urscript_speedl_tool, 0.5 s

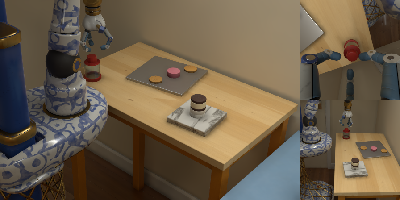R -201 848 1792, 0 100 -1, -100 0 8, 48, tips 0 -32 133, 27 16 132, -27 16 133. Base. Camera 983, 1 52 86, 100 -2 0

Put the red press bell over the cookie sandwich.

speedl(in_tool([-0.014, 0.022, 0.027, 0.01, 0.01, -0.03]), a=5)
rq_move(169)
set_thumb([0.000, 0.000, 0.000])
set_index([0.000, 0.000, 0.000])
set_middle([0.000, 0.000, 0.000])
set_base([0.000, 0.000, 0.000])
